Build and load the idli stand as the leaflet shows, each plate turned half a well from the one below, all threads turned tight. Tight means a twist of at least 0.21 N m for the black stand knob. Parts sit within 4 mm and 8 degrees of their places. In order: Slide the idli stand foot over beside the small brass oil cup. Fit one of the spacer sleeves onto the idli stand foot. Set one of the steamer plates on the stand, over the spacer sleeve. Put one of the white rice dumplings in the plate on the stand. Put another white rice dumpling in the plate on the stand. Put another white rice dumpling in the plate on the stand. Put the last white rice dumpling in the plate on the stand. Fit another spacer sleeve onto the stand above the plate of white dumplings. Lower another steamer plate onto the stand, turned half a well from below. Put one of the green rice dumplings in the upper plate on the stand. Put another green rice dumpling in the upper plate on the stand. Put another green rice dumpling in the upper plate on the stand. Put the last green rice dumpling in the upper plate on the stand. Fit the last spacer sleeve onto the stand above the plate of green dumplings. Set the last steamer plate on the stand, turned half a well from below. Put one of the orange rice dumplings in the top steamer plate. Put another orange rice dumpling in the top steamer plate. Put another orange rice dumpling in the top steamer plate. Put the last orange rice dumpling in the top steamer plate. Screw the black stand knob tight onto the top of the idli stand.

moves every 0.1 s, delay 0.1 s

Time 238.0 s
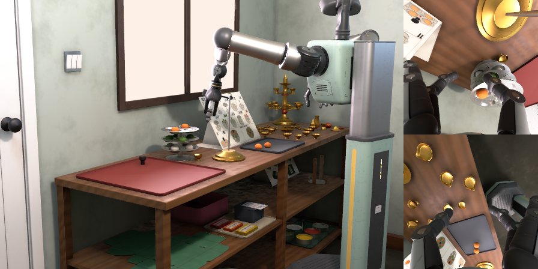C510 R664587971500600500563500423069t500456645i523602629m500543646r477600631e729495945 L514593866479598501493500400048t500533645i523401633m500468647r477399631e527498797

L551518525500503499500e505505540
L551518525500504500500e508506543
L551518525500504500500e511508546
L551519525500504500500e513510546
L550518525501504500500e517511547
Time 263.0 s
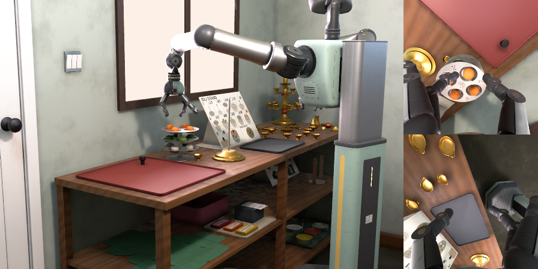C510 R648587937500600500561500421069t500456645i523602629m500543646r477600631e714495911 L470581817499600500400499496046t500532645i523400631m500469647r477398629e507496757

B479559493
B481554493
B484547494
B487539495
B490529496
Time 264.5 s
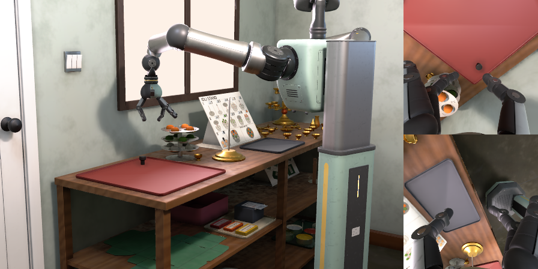C510 R631587905500600500558500419069t500456645i523602629m500543646r477600631e695495875 L449583791500600500401500487046t500532645i523400631m500469647r477398629e483497727

L494514506500470500500
L495514505500469500500
L495514505501469500500
L494514505501470500500
L494514505500470500500e500506513
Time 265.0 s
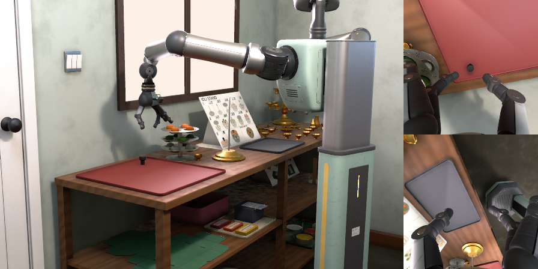C510 R631587905500600500558500419069t500456645i523602629m500543646r477600631e695495875 L445591795500600500424500435046t500532645i523400631m500469647r477398629e482503733

L495515505500470500500
L495514505500470500500
L494514505500470500500
L494514505501470500500
L494514505501469500500
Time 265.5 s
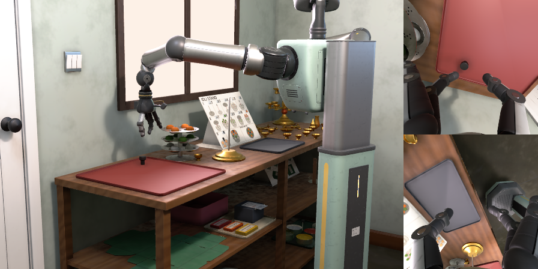C510 R631587905500600500558500419069t500456645i523602629m500543646r477600631e695495874 L442599798500600500471499404046t500532645i523400631m500469647r477398629e481507739

L494514505500469500500
L495514505500470500500
L495514505500470500500
L494514505500470500500
L495515504500470500500
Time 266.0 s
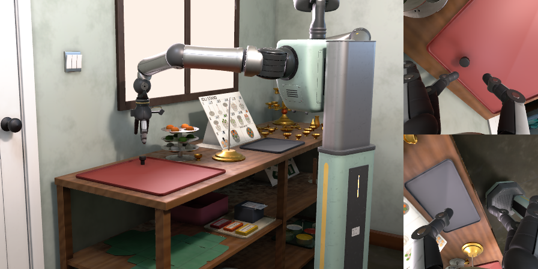C510 R631587905500600500558500419069t500456645i523602629m500543646r477600631e695495874 L438608801500600500528500404046t500532645i523400631m500469647r477398629e482515745

L495515504501470500500
L496515504501471500500e502511514
L497516502500478500500
L498516502500486501500
L499511500500493501500
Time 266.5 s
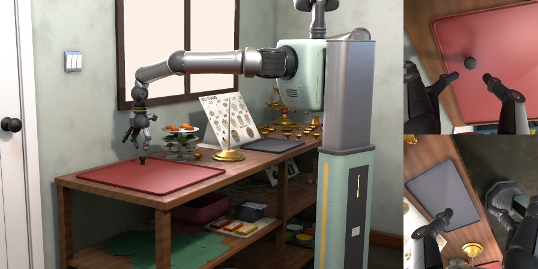C510 R631587905500600500558500419069t500456645i523602629m500543646r477600631e695495874 L436616804500600500570500428046t500532645i523400631m500469647r477398629e483521751

L500503500
hold
hold
hold
L504505502t500497500i500498498m500504500
L507511505t500495500m500505500
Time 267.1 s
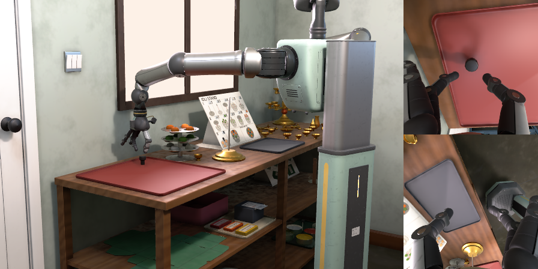C510 R631587905500600500558500419069t500456645i523602629m500543646r477600631e695495874 L435619804499600500572501431046t500532645i523400631m500469647r477398629e483523752

L506513504m500505500
L503512502t500495500m500505500
L502511500t500495500i500497497m500505500
L501510499t500495500m500505500
L501506499t500496500m500505500
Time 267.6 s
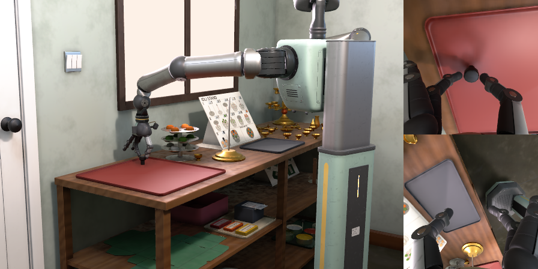C510 R631587905500600500558500419069t500456645i523602629m500543646r477600631e695495874 L437626806499600500572500431032t500526645i523401632m500477647r477398629e484527754

Lt500495500m500505500
Lt500498500m500504499
Lt500492498i500499499m500513496r500502502
Lt500487495i500502502m500521491r500505505
L501496499t500484494i500505504m500523490r500506505
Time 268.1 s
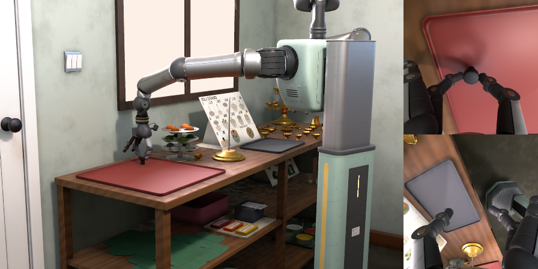C510 R631587905500600500558500419069t500456645i523602629m500543646r477600631e695495874 L437627806499600500572501431026t500523645i523402633m500480647r477398630e484528755

L502484500t500483494i500506504m500524490r500507505
L505470502i500506504r500506505
L513459508500500499500i500506504r500507505e499476500
L521454516i500507504r500507504e500467503
L527451522i500507504r500505503e504463508
